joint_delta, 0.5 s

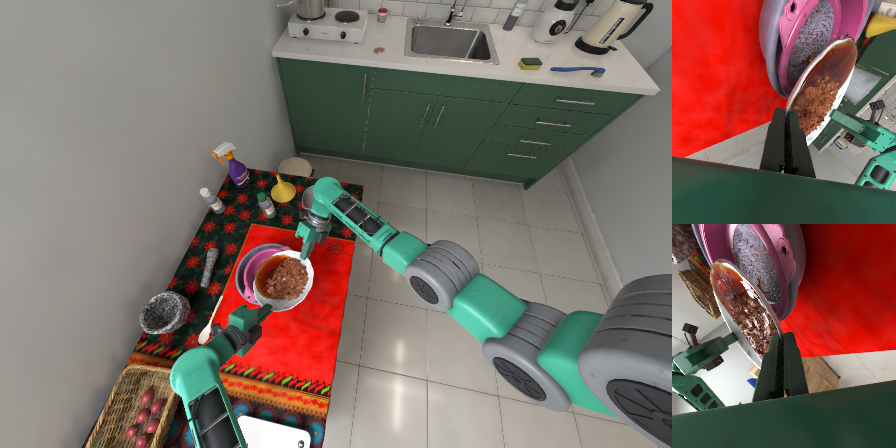R joints 10 4 61 12 79 -116 29, 488 -166 134, -14 69 -72, -13 -73 -67, 4. L joints -8 -29 82 25 69 -81 43, 458 6 134, 12 -69 -71, 38 -63 68, 4. Torso joints 479. Base. Camera 242 -49 853, 31 -36 -88, -75 -66 0

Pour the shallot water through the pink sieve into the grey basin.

R498499501502497500497496 L499508498495499492504496 B500500500
